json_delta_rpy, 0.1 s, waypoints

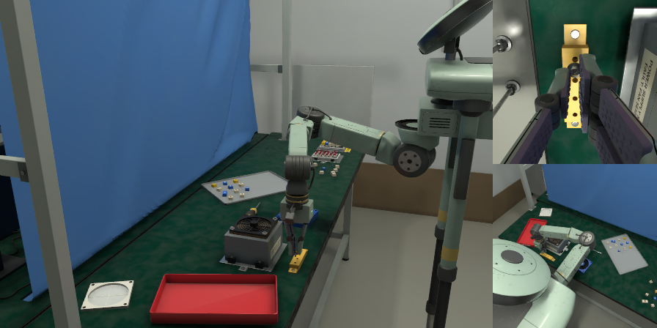R 528 305 63, 0 0 -100, 100 -2 0, 7. Base. Camera 257 1463 712, 32 -89 -31, -94 -33 -2

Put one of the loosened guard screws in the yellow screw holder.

{"arm": {"position": {"x": 1.0, "y": -0.6, "z": -18.9}, "rotation": {"roll": 0.0, "pitch": 0.1, "yaw": 0.1}, "grip": 0.05}, "base": {"forward": -0.2, "left": 0.2, "turn_left": 0.0}}
